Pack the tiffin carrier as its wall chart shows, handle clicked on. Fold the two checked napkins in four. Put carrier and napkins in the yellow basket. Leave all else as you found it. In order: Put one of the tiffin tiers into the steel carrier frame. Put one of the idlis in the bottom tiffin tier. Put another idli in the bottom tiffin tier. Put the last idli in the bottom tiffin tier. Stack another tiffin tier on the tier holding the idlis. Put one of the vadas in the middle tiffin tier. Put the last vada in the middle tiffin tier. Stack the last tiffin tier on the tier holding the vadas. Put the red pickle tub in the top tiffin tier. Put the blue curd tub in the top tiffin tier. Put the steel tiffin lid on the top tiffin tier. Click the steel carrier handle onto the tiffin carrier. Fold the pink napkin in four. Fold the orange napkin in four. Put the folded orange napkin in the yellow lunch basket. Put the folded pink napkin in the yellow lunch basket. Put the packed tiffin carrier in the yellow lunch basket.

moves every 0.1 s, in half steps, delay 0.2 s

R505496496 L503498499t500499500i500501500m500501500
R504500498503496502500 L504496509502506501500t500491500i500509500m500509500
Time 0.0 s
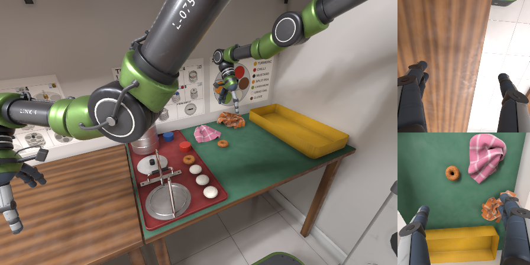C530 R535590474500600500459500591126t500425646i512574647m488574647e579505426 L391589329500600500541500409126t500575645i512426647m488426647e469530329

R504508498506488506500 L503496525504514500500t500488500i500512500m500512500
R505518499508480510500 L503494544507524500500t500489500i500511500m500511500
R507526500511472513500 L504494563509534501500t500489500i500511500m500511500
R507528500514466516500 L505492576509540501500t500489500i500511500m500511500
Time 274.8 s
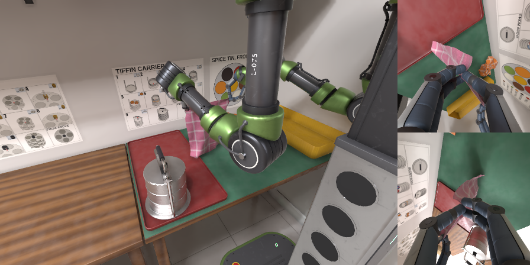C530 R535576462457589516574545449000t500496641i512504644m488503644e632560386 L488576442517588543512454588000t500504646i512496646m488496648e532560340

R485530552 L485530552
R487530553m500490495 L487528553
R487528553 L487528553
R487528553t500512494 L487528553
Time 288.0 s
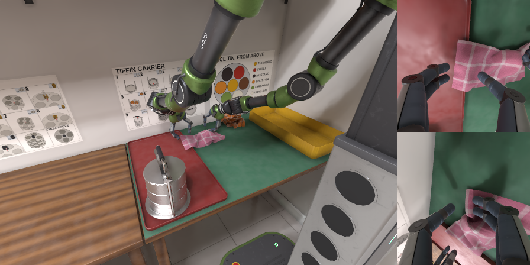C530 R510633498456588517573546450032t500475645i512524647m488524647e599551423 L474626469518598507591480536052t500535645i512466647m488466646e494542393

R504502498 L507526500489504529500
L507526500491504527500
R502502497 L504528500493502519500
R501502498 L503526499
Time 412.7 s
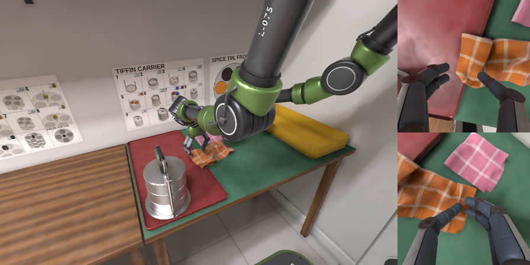C530 R529627455464587534544484588003t500489645i512510646m488509647e610536395 L493624425496600499584503554052t500535645i512466646m488466646e524542344

R495506504493510503500 L498510503496514502500
hold
L501498498
hold
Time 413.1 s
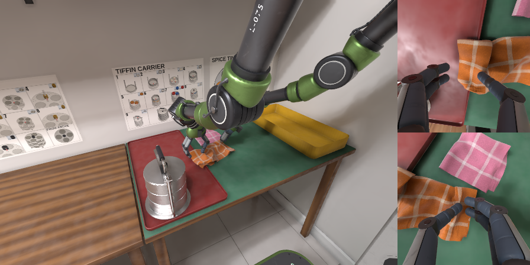C530 R527629457465588531553491585003t500489645i512510646m488509647e607533399 L492627427494600497590507542052t500535645i512466646m488466646e520539351

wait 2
L501502498
L501506498
L501510498
L501512498
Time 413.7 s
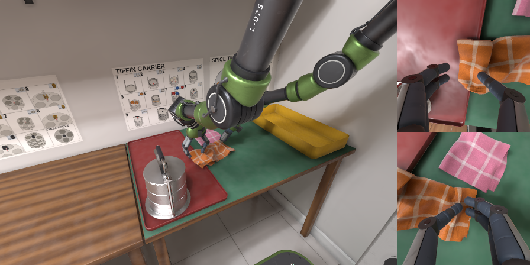C530 R527629457465588531553491584003t500489645i512510646m488509647e606533400 L492627427494600497591507542052t500535645i512466646m488466646e520539351

L503512499
L503512499
L502512501
L500512500
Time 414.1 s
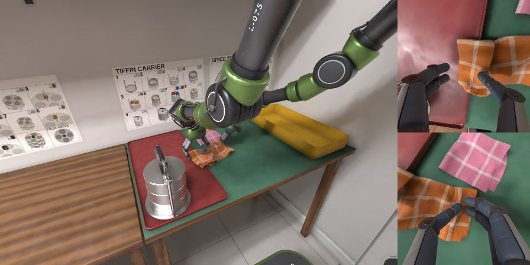C530 R527629457465588531553491584003t500489645i512510646m488509647e606533400 L492629427494600496591507542052t500535645i512466646m488466646e519538352

L501512498
L501514498
L501514498
L501514498
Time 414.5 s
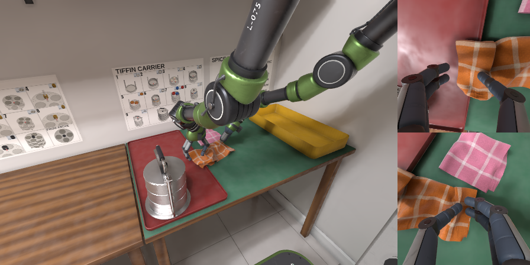C530 R527629457465588531553491584003t500489645i512510646m488509647e606533400 L492631427494600497591507542052t500535645i512466646m488466646e519538354

L501512498
L501512498
L503512499
L503510499
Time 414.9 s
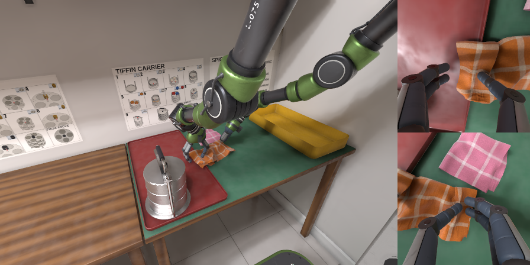C530 R527629457465588531553491584003t500489645i512510646m488509647e606533400 L492634427494600496591507542052t500535645i512466646m488466646e518537355

L503508499
hold
L501500498
hold
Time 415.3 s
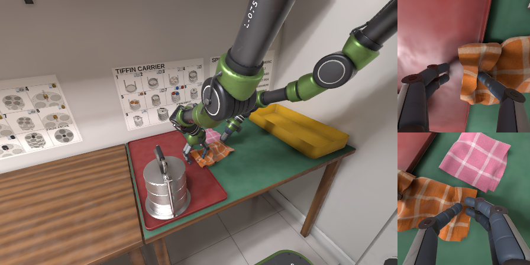C530 R527629457465588531553491584003t500489645i512510646m488509647e606533400 L492636427494600497591507542052t500535645i512466646m488466646e517536356

hold
hold
L501498498502500497500
L501500498504500493500
hold
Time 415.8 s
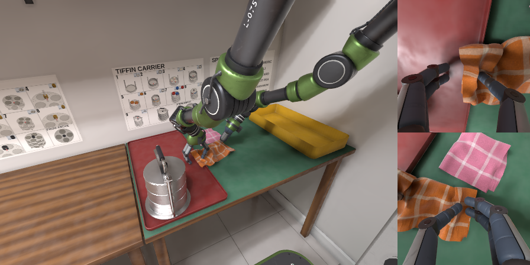C530 R527629457465588531553491584003t500489645i512510646m488509647e606533400 L492636427494600497591507542052t500535645i512466646m488466646e517536357

hold
hold
hold
hold
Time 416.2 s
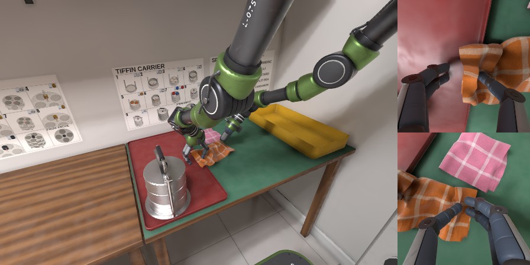C530 R527629457465588531553491584003t500489645i512510646m488509647e606533400 L492637427497600498591504542052t500535645i512466646m488466646e516536357

hold
L502500497i500500501
hold
Lm500500501
hold
Li500499500
hold
Lm500500499
Li500509501m500510501
Li500510500m500509501
Li500509500m500507501
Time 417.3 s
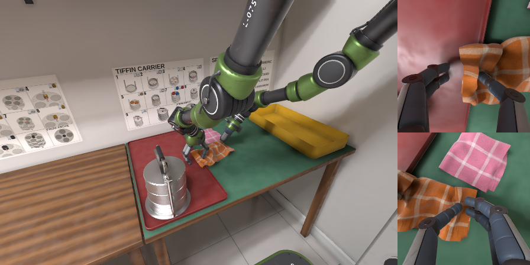C530 R527629457465588531553491584003t500489645i512510646m488509647e606533400 L492637427497600498591504542052t500535645i512466647m488466647e516536357

Li500506500m500505500
hold
Li500501500
hold
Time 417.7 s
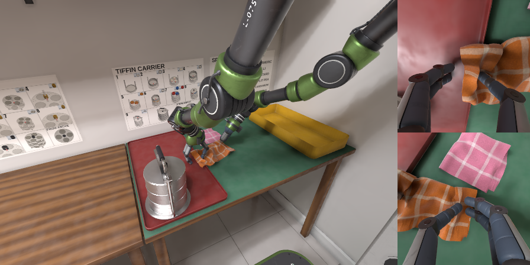C530 R527629457465588531553491584003t500489645i512510646m488509647e606533400 L492636427496600498591504542045t500535645i512476647m488471648e516536357

Li500502500
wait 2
L507502497497500505500i500489500m500494499
L508502498494500513500i500487499m500493498
L508500498i500486499m500492498
L505498499498500508500i500490499m500497499
Lt500501501i500498500m500500501
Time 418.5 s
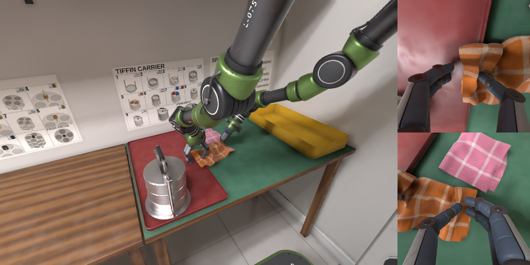C530 R527629457465588531553491584003t500489645i512510646m488509647e606533400 L492637427494600496591507542048t500535645i512472647m488468647e517536357

Li500502500
hold
Lt500502501m500501500
hold
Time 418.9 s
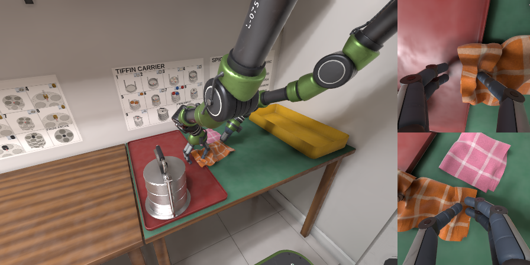C530 R527629457465588531553491584003t500489645i512510646m488509647e606533400 L492636427491599496590510542052t500534645i512465646m488465647e518536356

hold
L505500499
L509500501t500502500
L511500502
L512500503t500503500
L512500503
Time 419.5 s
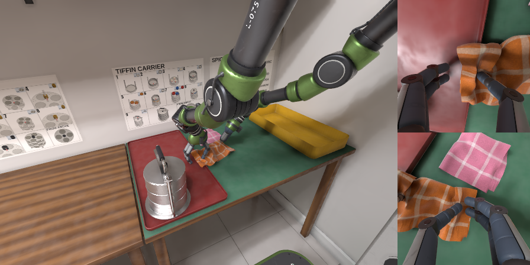C530 R527629457465588531553491584003t500489645i512510646m488509647e606533400 L493636427491599496590510542051t500534646i512466646m488466647e518537356

L512500503t500504500
L511500502
hold
hold
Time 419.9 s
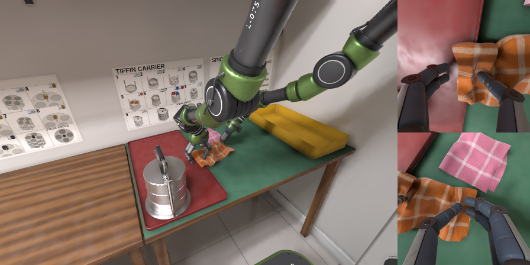C530 R527629457465588531553491584003t500489645i512510646m488509647e606533400 L494636428491599495590511542052t500534645i512466646m488466647e519537356

Lt500504501
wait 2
L507500500
L511500502
L512500503
L512500503
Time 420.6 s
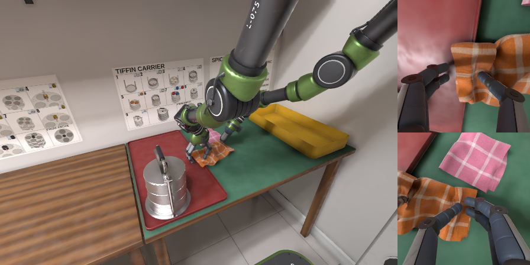C530 R527629457465588531553491584003t500489645i512510646m488509647e606533400 L495636428491599495590510542052t500535646i512466646m488466647e519537356

L512500503
L512500503
L510500504
hold
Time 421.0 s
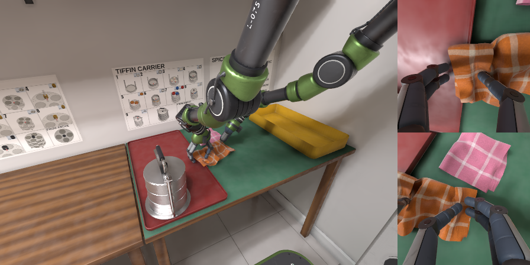C530 R527629457465588531553491584003t500489645i512510646m488509647e606533400 L496636429491599495590510542052t500535646i512466646m488466647e520537356

hold
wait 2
L503492499t500504500
L503486499
L501486498t500502500
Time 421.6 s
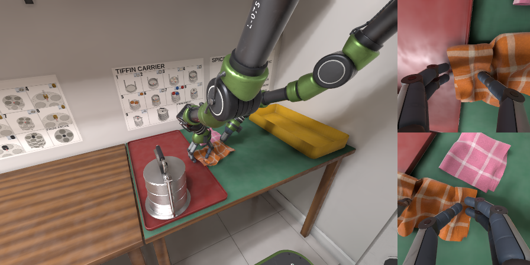C530 R527629457465588531553491584003t500489645i512510646m488509647e606533400 L497636429491599495590510542053t500535646i512466646m488466647e520537357

Lt500498500
L501494498t500497500
hold
hold
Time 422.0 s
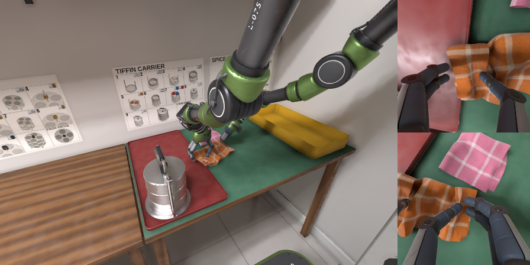C530 R527629457465588531553491584003t500489645i512510646m488509647e606533400 L497635429490599495590511542055t500537646i512466646m488466647e521537355

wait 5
L499492497t500495500i500508500m500505500
L497486493i500510500
L496486488501494498500t500495500i500505500m500505500
L495490485502490497500t500495500i500505500m500505500
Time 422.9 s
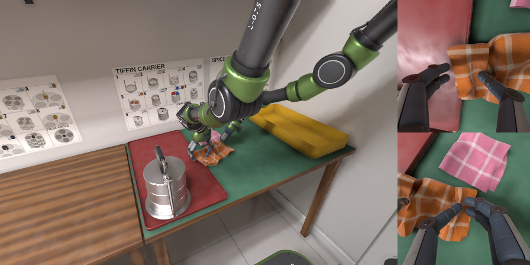C530 R527629457465588531553491584003t500489645i512510646m488509647e606533400 L497634429490599495590511542048t500534646i512469646m488468647e521537355

L496496484502490497500t500494500m500505500
L496500488501494498500t500494498i500504499m500504499
L498506492t500497500i500501500m500503500
L500512496
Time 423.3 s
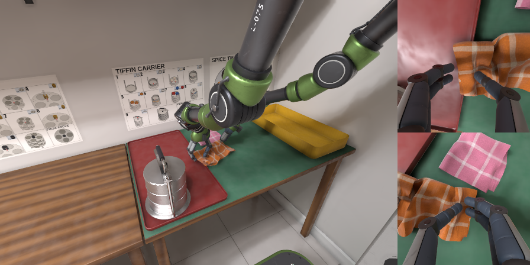C530 R527629457465588531553491584003t500489645i512510646m488509647e606533400 L496633427492600496589509546036t500527646i512475646m488473647e521539352

L501514498
L501514498
L501512498
L501508498
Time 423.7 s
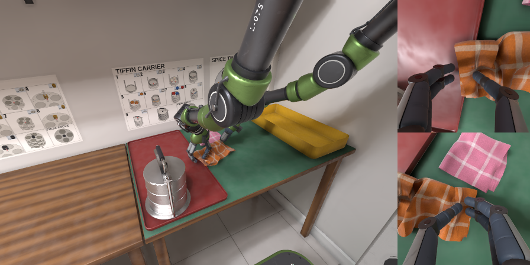C530 R527629457465588531553491584003t500489645i512510646m488509647e606533400 L496635427492600496588509546033t500525646i512476646m488476647e521538352

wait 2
L503500499
hold
Lt500501500
hold
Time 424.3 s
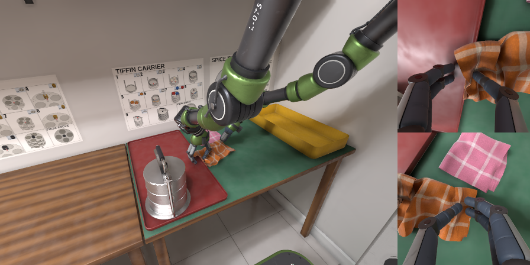C530 R527629457465588531553491584003t500489645i512510646m488509647e606533400 L496636427492600496588509546033t500525646i512476646m488476647e520538353

hold
L503498499497500505500t500495500i500508500m500505500
L506496501495500511500i500510500
L508496502493500515500t500495500i500504500m500505500
L510496504492500516500t500495500i500505500m500505500
L510496504492500516500t500495500m500505500
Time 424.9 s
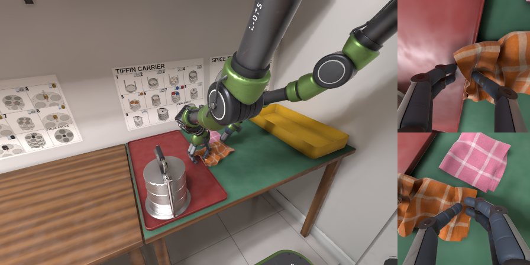C530 R527629457465588531553491584003t500489645i512510646m488509647e606533400 L496636427490599494588511546026t500522646i512481646m488479647e521538354

L510496504492500516500t500497499m500502499
L509496501t500490497i500508498m500507498
L507496500496500507500t500496499i500502499m500503499
Lt500490496i500507497m500508497
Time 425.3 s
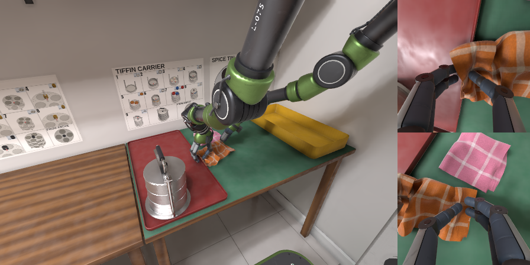C530 R527629457465588531553491584003t500489645i512510646m488509647e606533400 L497636427481598490587521545016t500517645i512485646m488484647e523538354

L503498499t500503501i500497501m500499501
Lt500504502
Lt500505503
Lt500502501
